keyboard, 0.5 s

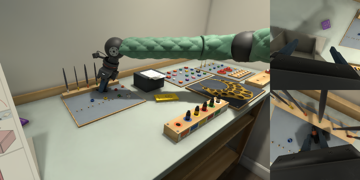R -156 324 669, -36 93 10, 27 0 96, 26. L -427 112 335, 0 100 0, 81 0 58, 110. Base. Camera 349, 0 45 90, 100 1 0

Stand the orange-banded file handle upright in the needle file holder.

R> d1 r8 x18
